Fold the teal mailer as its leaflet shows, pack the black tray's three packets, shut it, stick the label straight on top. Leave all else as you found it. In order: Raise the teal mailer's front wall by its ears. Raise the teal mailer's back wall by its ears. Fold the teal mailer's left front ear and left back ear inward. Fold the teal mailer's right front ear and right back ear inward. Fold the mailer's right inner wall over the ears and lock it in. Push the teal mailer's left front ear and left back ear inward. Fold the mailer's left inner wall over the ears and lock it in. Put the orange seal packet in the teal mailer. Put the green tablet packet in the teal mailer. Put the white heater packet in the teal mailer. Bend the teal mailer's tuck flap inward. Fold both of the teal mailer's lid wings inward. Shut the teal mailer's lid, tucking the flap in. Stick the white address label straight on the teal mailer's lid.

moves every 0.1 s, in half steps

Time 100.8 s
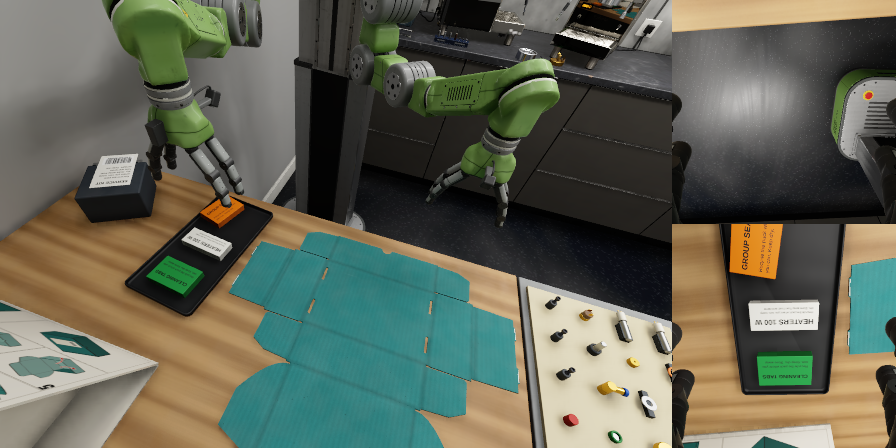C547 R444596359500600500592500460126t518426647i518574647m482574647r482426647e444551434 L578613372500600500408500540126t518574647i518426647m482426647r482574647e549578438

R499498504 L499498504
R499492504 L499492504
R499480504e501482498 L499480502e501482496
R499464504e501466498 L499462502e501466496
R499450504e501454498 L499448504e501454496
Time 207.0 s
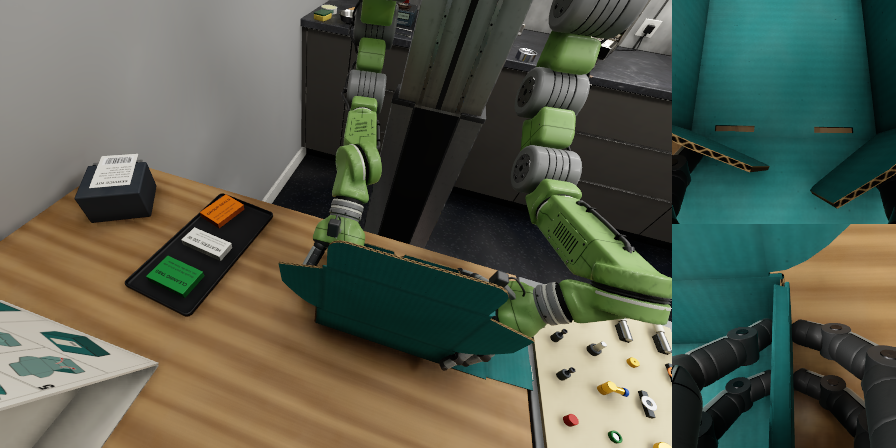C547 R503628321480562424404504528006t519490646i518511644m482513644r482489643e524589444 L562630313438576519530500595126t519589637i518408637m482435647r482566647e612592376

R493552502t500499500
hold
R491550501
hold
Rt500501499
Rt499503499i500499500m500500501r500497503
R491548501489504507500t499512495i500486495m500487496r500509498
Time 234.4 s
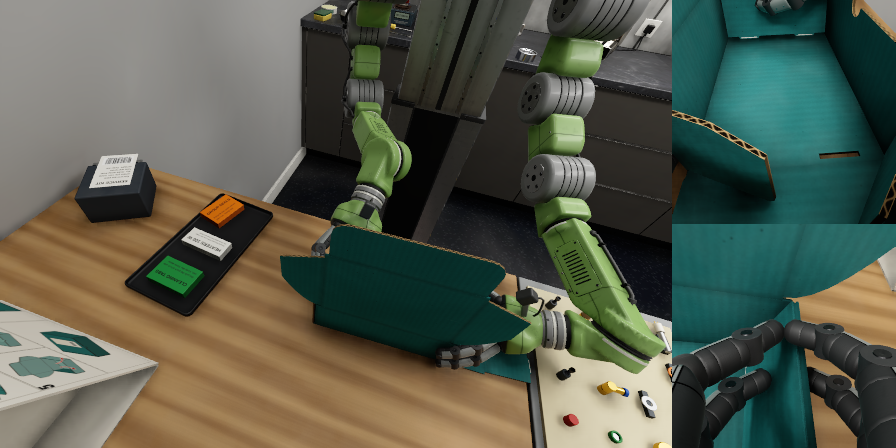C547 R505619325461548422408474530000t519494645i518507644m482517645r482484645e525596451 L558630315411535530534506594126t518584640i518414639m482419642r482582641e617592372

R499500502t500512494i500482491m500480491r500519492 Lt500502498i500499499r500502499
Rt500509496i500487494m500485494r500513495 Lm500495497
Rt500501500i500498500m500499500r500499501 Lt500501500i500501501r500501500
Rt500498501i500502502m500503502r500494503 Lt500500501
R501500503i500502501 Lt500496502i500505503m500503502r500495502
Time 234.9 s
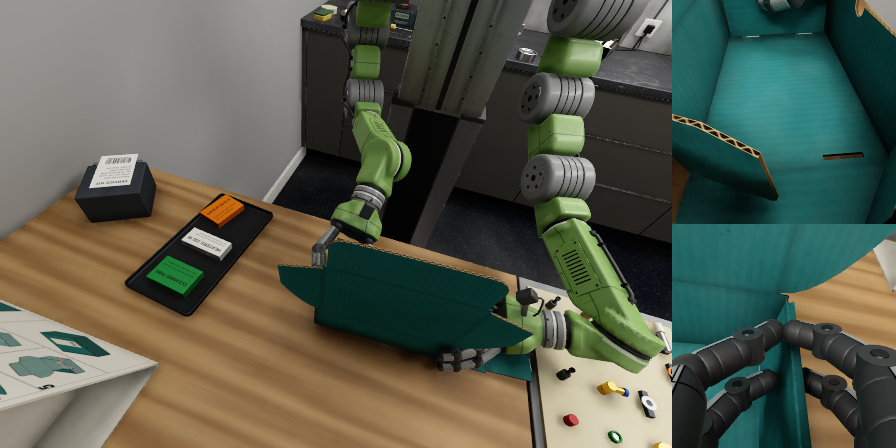C547 R505619325461548422408474530000t519493646i518507645m482515645r482487645e525596451 L558630315411535529533506594126t518587639i518411637m482414639r482585640e617592372

R499506502 Lt500497501i500504502m500503501r500496501
R497512501t500505497i500493497m500492497r500506498 Lt500497502i500505503m500503502r500496502
R497516503t500511494i500485492m500484493r500515493 Lm500500501r500498501
R496520505t500513493i500483491m500481491r500517492 Lt500497502i500506504m500502502r500496503
R496526505t500506497i500492496m500490496r500507497 Lt500498501i500505503m500501501r500497502
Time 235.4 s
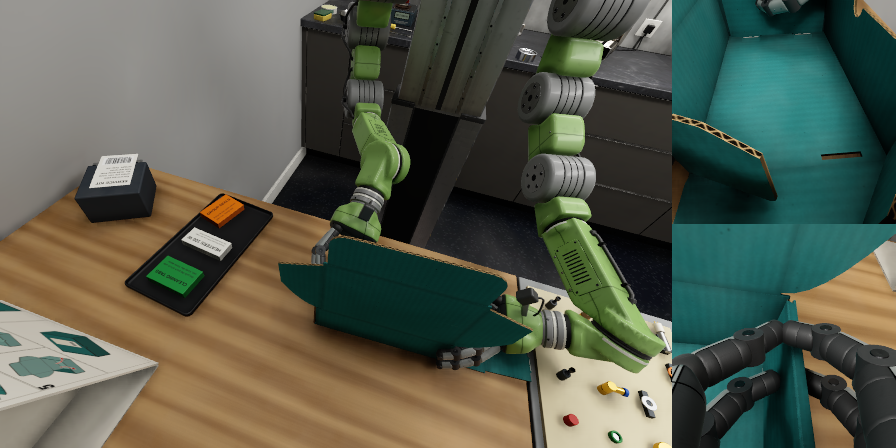C547 R505620324461547421408474530000t519495644i518505643m482513644r482490643e525596451 L559630315411535529533506594126t518585640i518413638m482418641r482583641e617592372

R496530505503500499500t500499501i500502502m500501501r500495502 Li500503502m500500499r500498501
R496536507i500503502 Lt500499500m500498498r500499500
R494540506 Lt500500499i500502501m500497498
Li500502501r500501500
Rt500506497i500494498m500491496r500507497 Lt500501500
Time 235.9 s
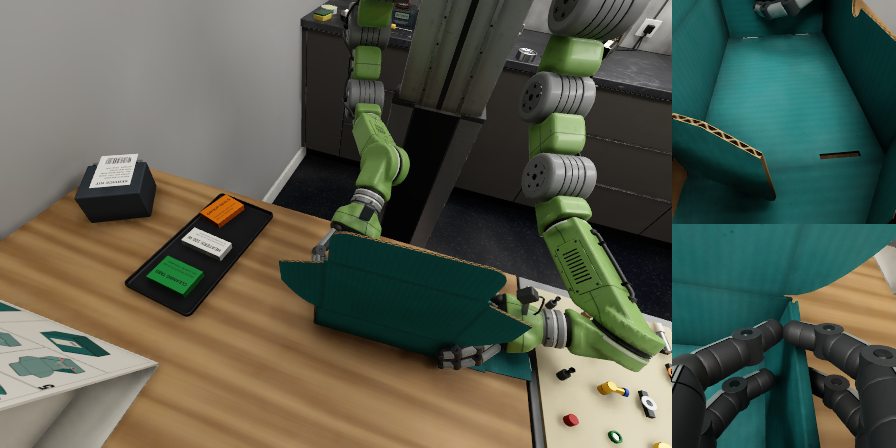C547 R505621324461545420408474530000t519493645i518507643m482516646r482486645e525597451 L559629315411535529533506594126t518585639i518412638m482416640r482583641e617592372

Rt500512494i500485493m500481492r500516493 Lm500499499
Rt500512494i500484493m500481492r500516493
Rt500504498i500494499m500492497r500503499 Lm500499500
Rt500498501i500503503m500501501r500495503
Rt500497500r500495502 Lm500499500
Rt500498500
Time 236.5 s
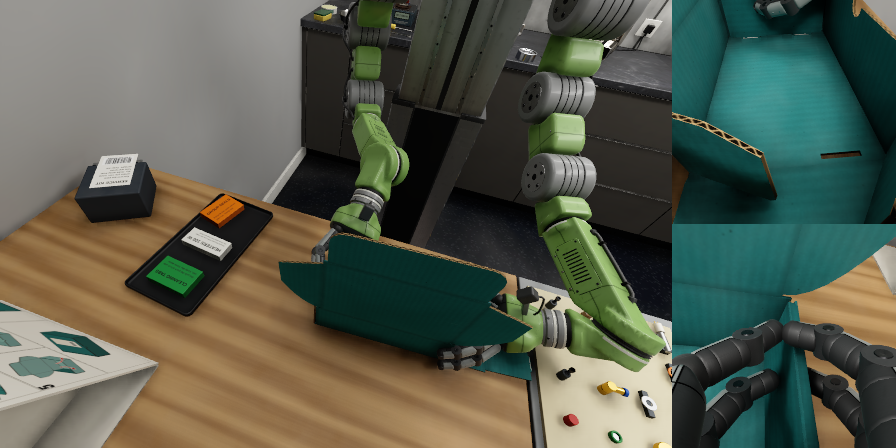C547 R505621324461545420408474530000t519493645i518507643m482516646r482487645e525597451 L559629315411535529533506594126t518586639i518412638m482414639r482584641e617592372

Rt500500499i500501502m500498499r500499500
Rt500508496i500491497m500487494r500510495
Rt500516492i500480491m500476489r500521490
Rt500520489i500474486m500471484r500525486
Rt500512494i500484493m500481491r500514494
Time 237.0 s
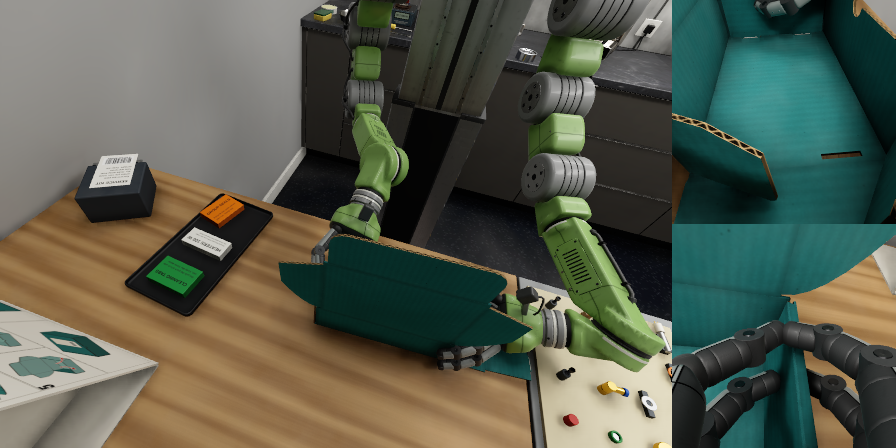C547 R505621324461545419408474530000t519496643i518506642m482513644r482490643e525597451 L559629315411535529533506594126t518586639i518412638m482414639r482584641e617592372

Rt500504499i500493499m500491497r500505499 Li500502501
Rt500496501i500504503m500501500r500495502
Rm500501500
hold
Rt500504498i500497500m500492497r500504499
Rt500514493i500484493m500479491r500517492
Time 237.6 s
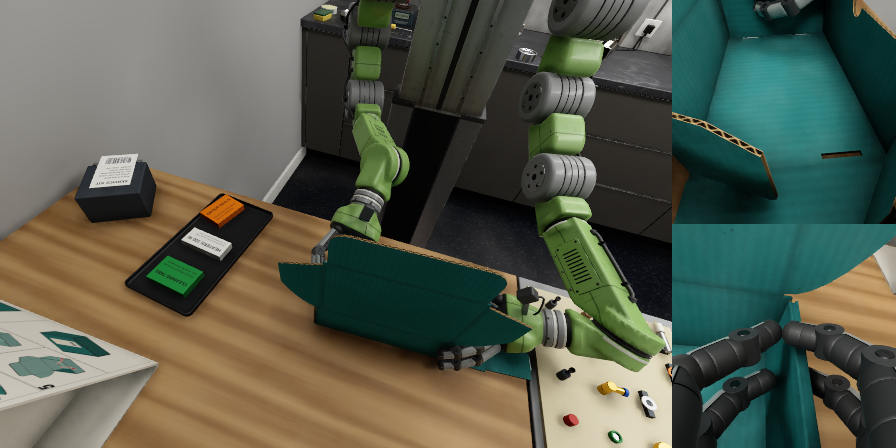C547 R505621324461545420408474530000t519492644i518507642m482516645r482487645e525597451 L559629315411535529533506594126t518586639i518412638m482414639r482584641e617592372

Rt500520488i500474485m500469483r500528484
Rt500515491i500479489m500475487r500520489
Rt500507496i500489496m500485493r500511495
Rt499500500i500498501m500495498r500501500
Rt500495502i500505504m500501501r500494502
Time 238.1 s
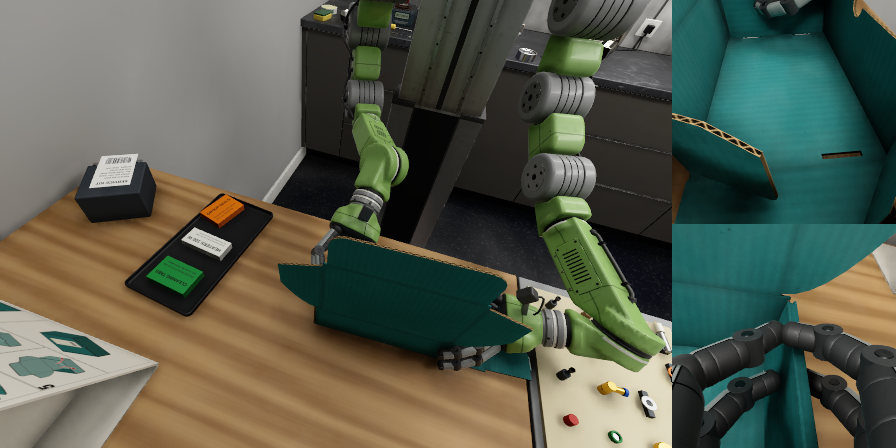C547 R505621324461545420408474530000t518494644i518506642m482514645r482490643e525597451 L559629315411535529533506594126t518586639i518412638m482414639r482584641e617592372

Rr500495502
hold
Rt500506498i500496500m500491497r500506498
Rt500515492i500483492m500478489r500520490
Rt500521488i500474485m500469483r500528484
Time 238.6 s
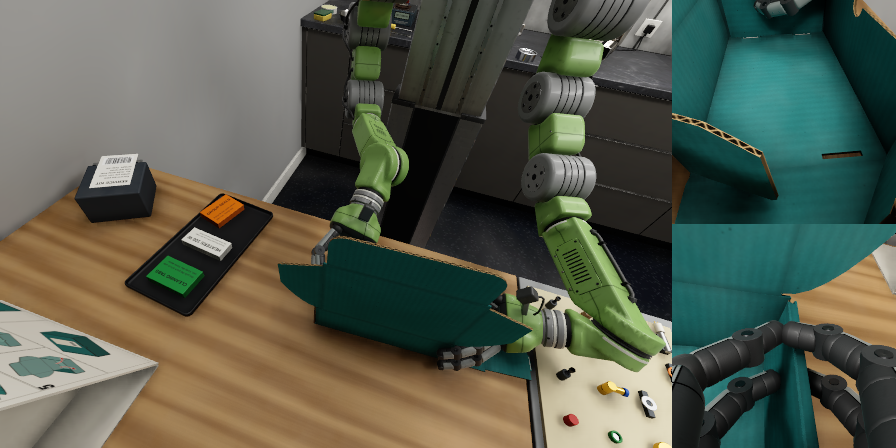C547 R505621324461545420408474530000t519494644i518506642m482514645r482490643e525597451 L559629315411535529533506594126t518586639i518412638m482414639r482584641e617592372

Rt500515492i500479490m500475487r500520490
Rt500508496i500489496m500485493r500511495
Rt500501500i500498501m500495498r500501500
Rt500496501i500505504m500501500r500494502
Rt500496501
hold
Rt500504498i500497500m500492497r500505498
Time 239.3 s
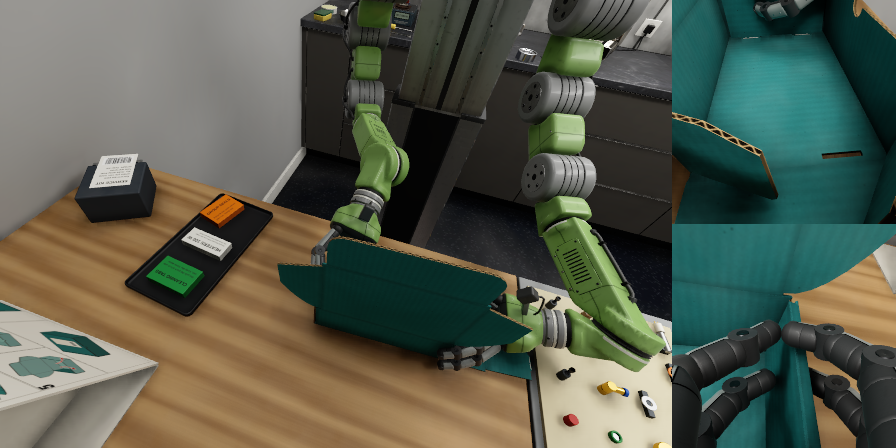C547 R505621324461545420408474530000t519491645i518507642m482516645r482486645e525597451 L559629315411535529533506594126t518586639i518412638m482414639r482584641e617592372

Rt500514493i500485494m500479491r500519492
Rt500522488i500474485m500469483r500529484
Rt500516492i500480490m500475488r500520490
Rt500508496i500489496m500485493r500511495
Rt500500499i500498501m500494498r500501500
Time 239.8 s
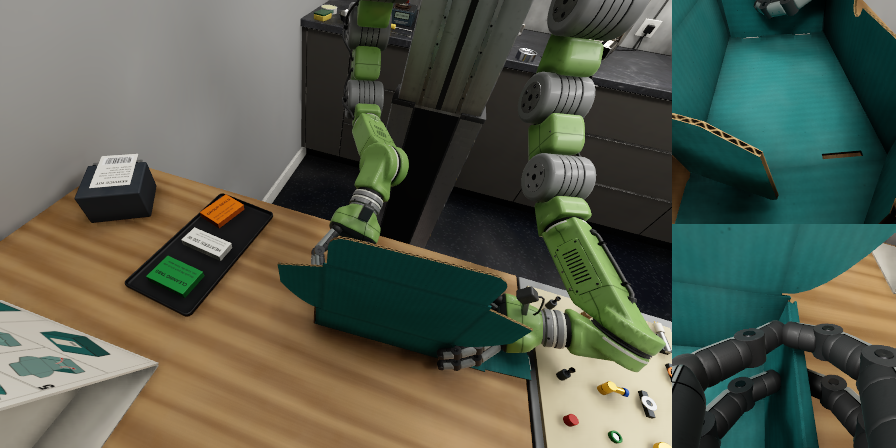C547 R505621324461545420408474530000t519495643i518506641m482514645r482491643e525597451 L559629315411535529533506594126t518586639i518412638m482414639r482584641e617592372

Rt500495501i500505504m500501500r500494502
Rt500496501
Rt500498501
Rt500508497i500494499m500488496r500509497
Rt500517491i500481491m500475488r500522489
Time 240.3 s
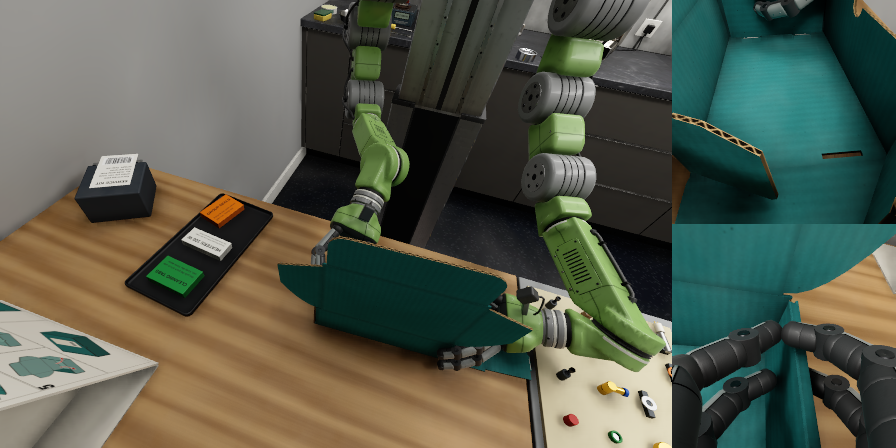C547 R505621324461545420408474530000t519494644i518506641m482515645r482489644e525597451 L559629315411535529533506594126t518586639i518412638m482414639r482584641e617592372

Rt500521489i500475486m500469484r500528485
Rt500513493i500482491m500477489r500518491
Rt500506497i500491497m500487494r500509496
Rt500498501i500501503m500497499r500499501
Rt500495501i500506504m500501500r500494502
Rt500496501
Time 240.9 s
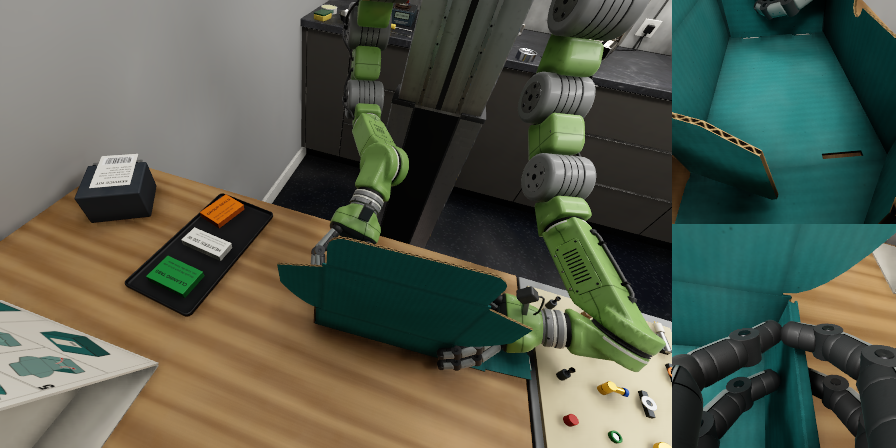C547 R505621324461545420408474530000t519491644i518506642m482516645r482488644e525597451 L559629315411535529533506594126t518586639i518412638m482414639r482584641e617592372

Rm500499500
Rt500501500i500504503m500500501r500513494
Ri500503503m500488496r500513494
Rt500502500i500502503m500487495r500513494
Ri500501503r500512494
Rt500502500
Ri500501503
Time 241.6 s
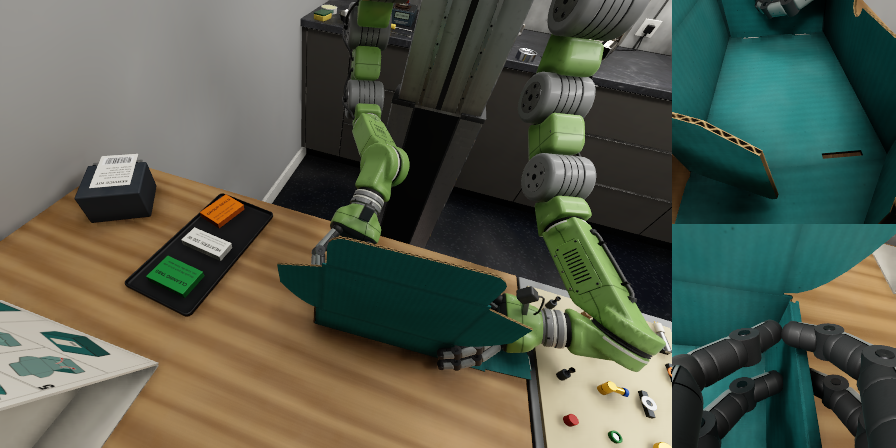C547 R505621324461545420408474530000t519493645i518507642m482516646r482492642e525597451 L559629315411535529533506594126t518586639i518412638m482414639r482584641e617592372

Rt500502500
hold
Rt500501500i500502503
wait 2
R491526508
R491516508
R494508506
R494502506
